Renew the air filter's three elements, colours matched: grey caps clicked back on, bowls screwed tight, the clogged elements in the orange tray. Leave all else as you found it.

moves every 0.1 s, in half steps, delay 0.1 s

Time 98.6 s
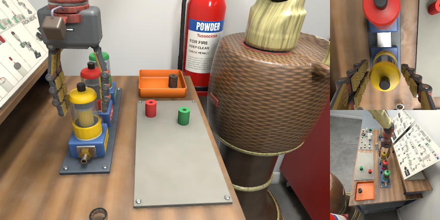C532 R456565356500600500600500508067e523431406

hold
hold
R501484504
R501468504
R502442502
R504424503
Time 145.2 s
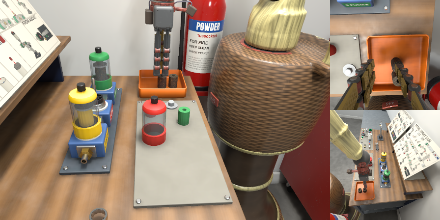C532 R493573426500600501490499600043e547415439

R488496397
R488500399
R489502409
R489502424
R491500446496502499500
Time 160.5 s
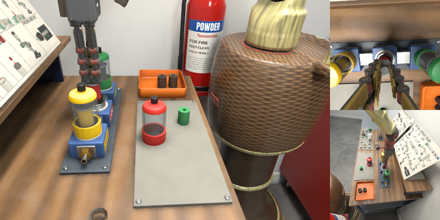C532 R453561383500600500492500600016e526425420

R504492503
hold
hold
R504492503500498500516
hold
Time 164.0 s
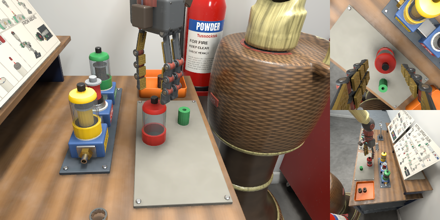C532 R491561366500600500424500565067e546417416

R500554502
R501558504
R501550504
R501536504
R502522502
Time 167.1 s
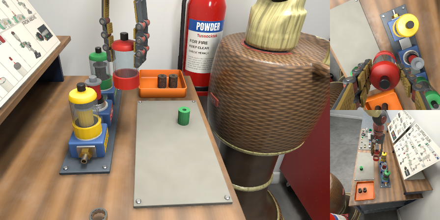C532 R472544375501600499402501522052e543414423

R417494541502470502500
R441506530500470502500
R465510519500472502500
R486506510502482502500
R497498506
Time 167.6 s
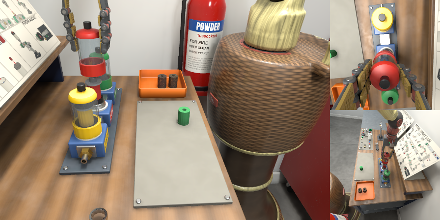C532 R454543383501600499400501495052e533417424

R502496502500498502500
hold
hold
hold
hold
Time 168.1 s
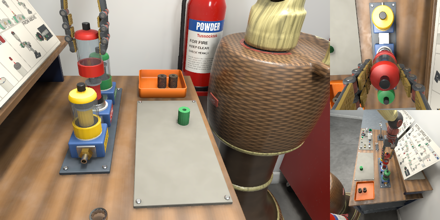C532 R453543383500600500400500492052e533418424

R501502504
R503512505
R503530505
R502544502
R502552502
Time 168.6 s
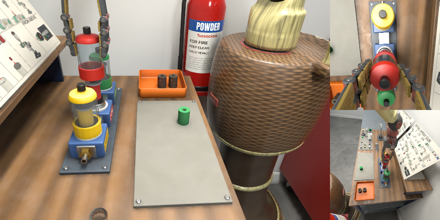C532 R453547383500600500400500492052e532419423

R502554502
R502548502
R502538502
R502524502
R501516504
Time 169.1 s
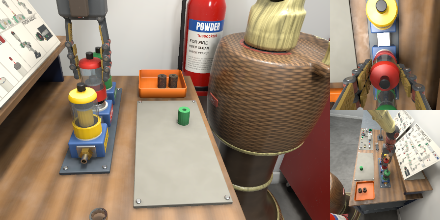C532 R453560383500600500400500492052e526424420

R501512504
R502510502
R502504502
hold
hold
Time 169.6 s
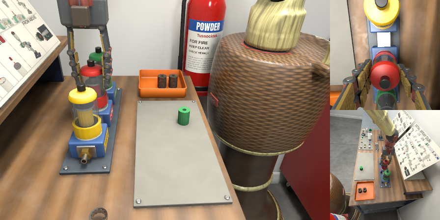C532 R453564383500600500400500492052e524425419

R502500502500544500500
R502500502500586500500
R502500502498606500500
R502500502498608500500
R502500502498608500500
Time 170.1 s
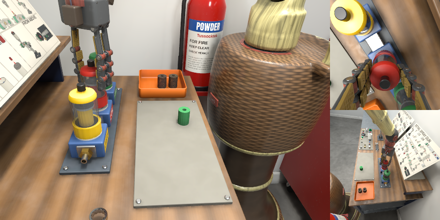C532 R453564383500600500412500548052e524425419

R502500502498608500500
R502500502498608500500
R502500502498608500500
R502500502498608500500
R502500502498610500500
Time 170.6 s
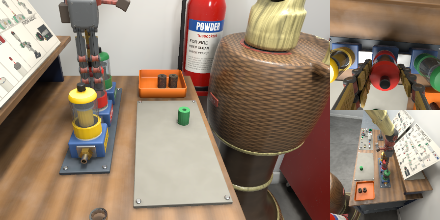C532 R453564383500600501490499599052e524425419

R502500502496610499500
R502500502496608499500
R502500502498608502500
R502500502498608502500
R502500502498608502500
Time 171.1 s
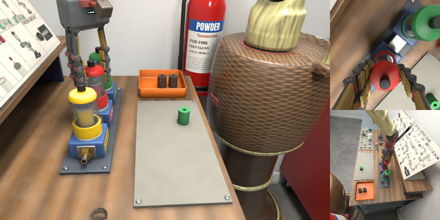C532 R453564383501600501576499565052e524426419

R502500502498608502500
R502500502498608502500
R502500502498608502500
R502500502500608502500
R502500502500602500510
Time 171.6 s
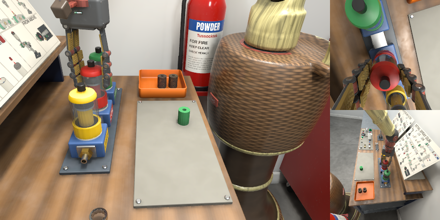C532 R453564383500600500597499474052e524426419

R502500502500566500508
hold
hold
hold
R504498503500502500500
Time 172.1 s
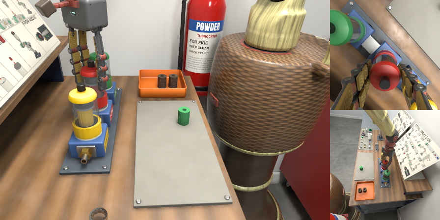C532 R453565383500600500580500439059e524426419

R504496503500494500500
R504496503500454502500
R501496504500412502500
R501496504500390500500
R501496504500386500500
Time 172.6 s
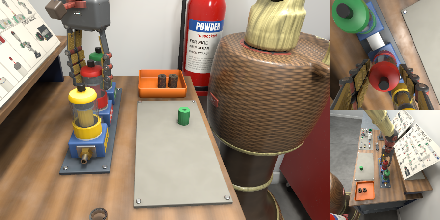C532 R454565383500600500597500477060e525426419

R502498502500386500500
R502498502500386500500
R502496502500386500500
R501496504500386502500
R501496504500386502500
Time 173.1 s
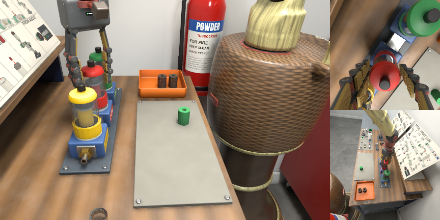C532 R454565383500600500570500572060e524426419

R499496504502386500500
R500496502502386500500
R500498502500386500500
R502498502500388500500
R502496502500388502500
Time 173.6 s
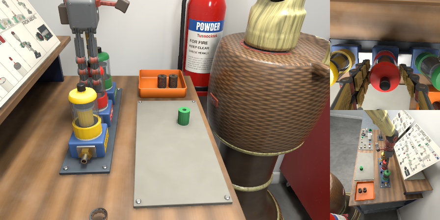C532 R453565383500600500474500597060e524426419

R502496502500386502500
R502496502500386500500
R500496502500386500500
R500496502500386502500
R502496502500386502500
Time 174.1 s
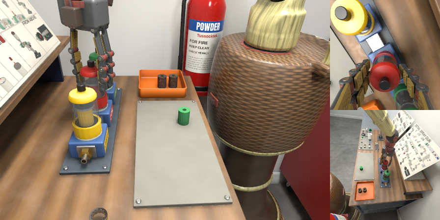C532 R453565383500600500404501527060e524426419

R502496500502386502500
R502496500502386500500
R502498500500386500500
R502498502500386500500
R501496504500386502500
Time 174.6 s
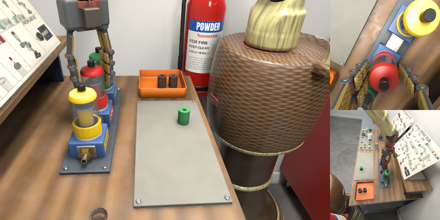C532 R453565383500600500427500431060e524426419

R502494502500386502500
R504496503500394500500
R504498503500432500500
R502498502
hold
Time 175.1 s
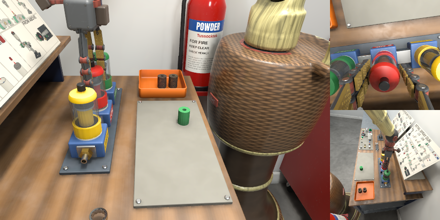C532 R453565383500600500501500400060e524426419

R502496502500500500481
hold
hold
hold
hold
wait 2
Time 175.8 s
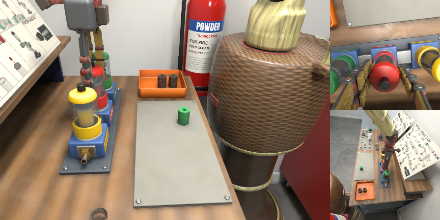C532 R453565383500600500501500400053e524426419

hold
hold
hold
R500496500498546500500
R500496500498592500500
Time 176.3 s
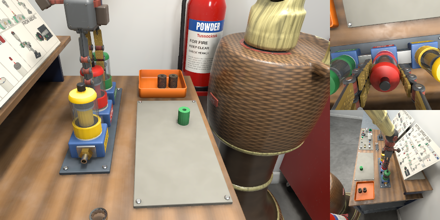C532 R453565383500600500501500400052e524426419

R500496502498614500500
R500496502498616500500
R500496502498616500500
R500496502498614500500
R500496502498614500500
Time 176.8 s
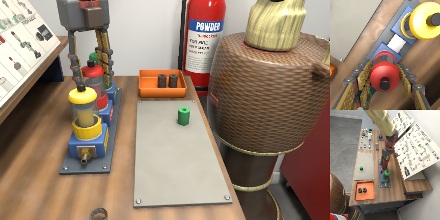C532 R453565383500600500420500440052e524426419

R502496502498614500500
R502496502498614500500
R502496502498614500500
R501496504498614500500
R501496504498614500500
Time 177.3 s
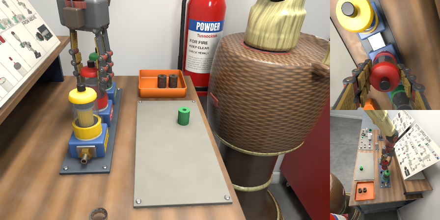C532 R453565383500600500408500538052e524426419

R502496502498614500500
R504496503498614500500
R504496503498614500500
R504496503498614500500
R504496503498614500500
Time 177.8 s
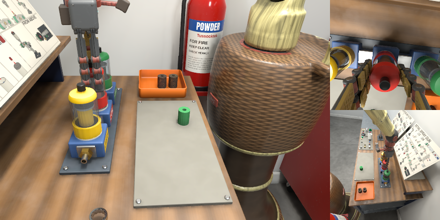C532 R453565383500600500485500599052e525426419

R504496503498614500500
R504496503498614500500
R504496503498614500500
R504496501498614500500
R504496501498614500500
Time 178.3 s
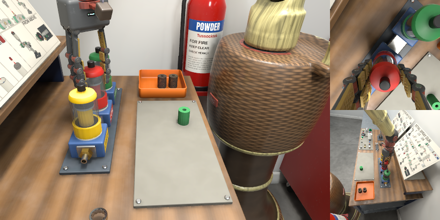C532 R453565383500600501578499563052e525426419

R504496501498614502500
R504496501498614502500
R502496500498614502500
R502496500498606502510
R502496500498568502508
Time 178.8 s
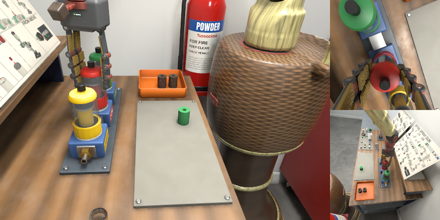C532 R453565383501600501594500466052e524426419

R502496500498528502500
hold
hold
hold
R501496504500490500500
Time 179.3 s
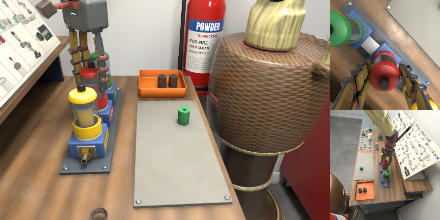C532 R454565383500600500579500439060e525426419

R501496504500454500500
R501498504500412500500
R502498502500390500500
R502496502500386502500
R502496502500386502500
